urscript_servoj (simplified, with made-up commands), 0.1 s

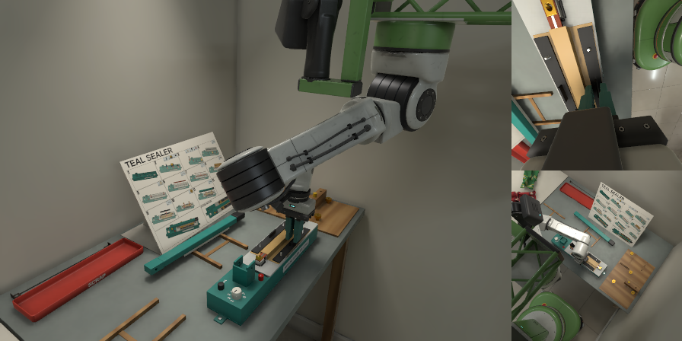R joints -68 75 122 135 -56 -80 15, 546 -2 86, 1 0 -100, -100 0 -1, 14. Torso joints 481. Base. Camera 208 762 617, 49 -79 -37, -84 -54 3
servoj([-1.1820, 1.3133, 2.1255, 2.3645, -0.9808, -1.3931, 0.2598])
rq_move(217)
set_torso([0.481])
set_base([0.000, 0.000, 0.0000])

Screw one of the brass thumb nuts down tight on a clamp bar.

servoj([-1.1541, 1.3475, 2.0285, 2.3925, -1.0739, -1.4382, 0.2371])
rq_move(157)
set_base([0.000, 0.000, -0.0003])
